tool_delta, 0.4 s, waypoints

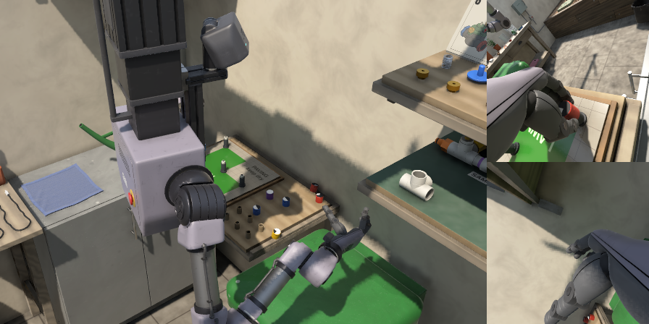R 293 1013 1225, -3 -21 98, 98 19 7, 96, tips 15 -12 123, 26 105 124, 5 106 125, -16 106 122, -40 102 103. L -272 1301 1930, -1 100 0, 5 0 100, 24, tips 16 -31 123, 23 -70 125, 5 -70 125, -12 -43 56, -28 -40 50. Base. Camera 1385, 0 57 82, 100 0 0

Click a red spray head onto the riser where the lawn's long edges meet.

R500500500 L500500483500500500518t500512500i501491500m500491500r500502505l500501504 B500500500
